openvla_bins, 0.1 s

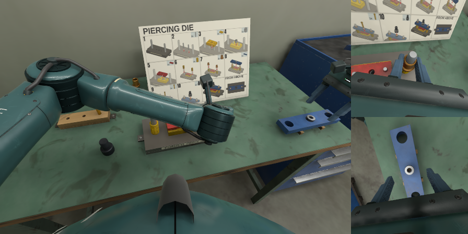R 486 -29 533, -24 71 67, -23 -71 67, 78. L 98 -25 512, 11 -18 98, 99 9 -9, 26. Base. Head 0 47. Camera 1303, 0 -68 -73

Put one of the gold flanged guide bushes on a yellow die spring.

128 128 128 128 128 128 180 128 128 128 127 128 128 3 128 128 128 128 128
